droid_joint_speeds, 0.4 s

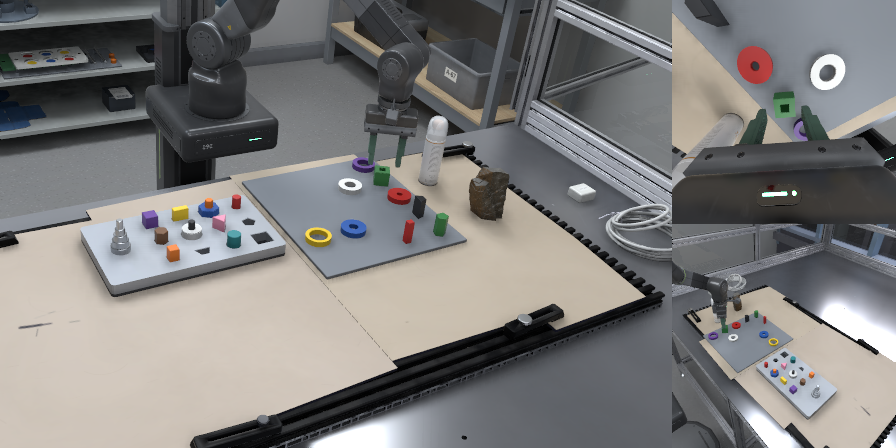R joints -29 42 83 0 56 60, 544 195 900, 0 0 -100, -52 -86 0, 49. Torso joints 435. Base. Camera 1816 -758 1732, -70 47 -54, 49 86 10

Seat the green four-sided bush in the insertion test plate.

[0.01, 0.00, 0.01, 0.00, 0.00, -0.01, 0.55, 0.000, 0.000, 0.000, 0.000]
